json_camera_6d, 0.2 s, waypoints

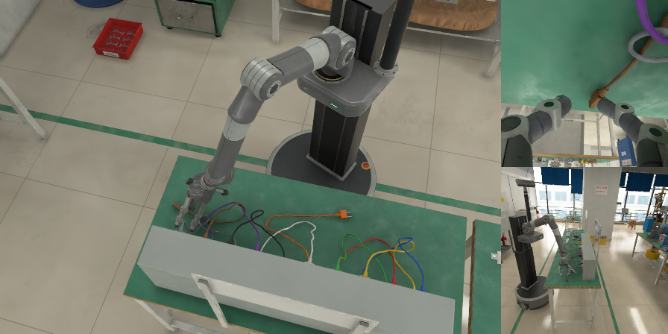R -242 123 1819, -49 38 79, -12 86 -49, 34, tips 0 -29 176, 30 127 155, 0 27 178, -30 125 157. Base. Camera 2471, -5 -49 -87
{"arm": {"position": [-0.242, 0.123, 1.819], "rotation": [0.864, 0.334, 0.376, -0.120, 0.863, -0.490], "gripper": 0.034, "thumb": [0.000, -0.029, 0.176], "index": [0.030, 0.127, 0.155], "middle": [0.000, 0.027, 0.178], "ring": [-0.030, 0.125, 0.157]}, "base": [0.000, 0.000, 0.000]}

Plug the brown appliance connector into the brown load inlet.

{"arm": {"position": [-0.225, 0.097, 1.819], "rotation": [0.873, 0.335, 0.355, -0.136, 0.866, -0.481], "gripper": 0.033, "thumb": [0.000, -0.029, 0.176], "index": [0.030, 0.132, 0.147], "middle": [0.000, 0.028, 0.178], "ring": [-0.030, 0.125, 0.157]}, "base": [0.000, 0.000, 0.000]}
